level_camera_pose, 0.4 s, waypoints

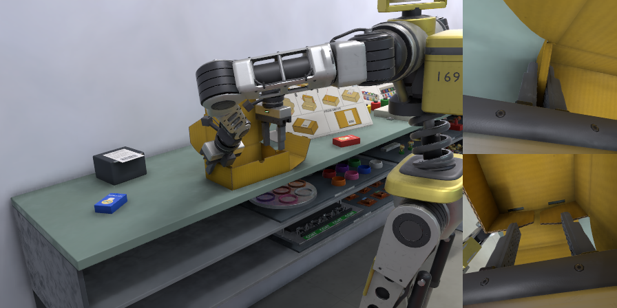R 104 415 1339, -1 100 1, -62 -1 79, 55. L -87 450 1242, -38 76 53, 82 0 58, 9. Base. Camera 487, -2 31 95, 100 7 0
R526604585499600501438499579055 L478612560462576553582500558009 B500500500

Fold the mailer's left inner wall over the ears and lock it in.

R526606585500600500438500578056 L478613560463577552582500558000
